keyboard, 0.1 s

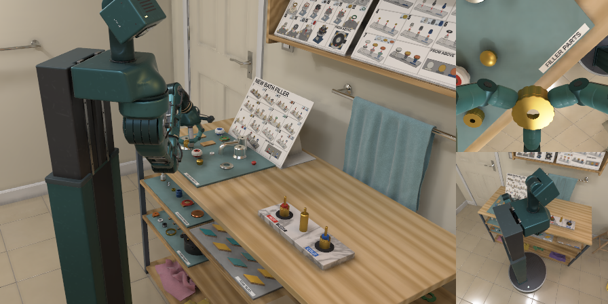R -142 773 1707, 0 100 0, -72 0 -69, 34, tips 0 -24 135, 23 13 135, -22 13 135. Base. Camera 899, 1 42 91, 100 -1 0

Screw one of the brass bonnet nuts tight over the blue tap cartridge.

> x15 B 0 0 -0.4
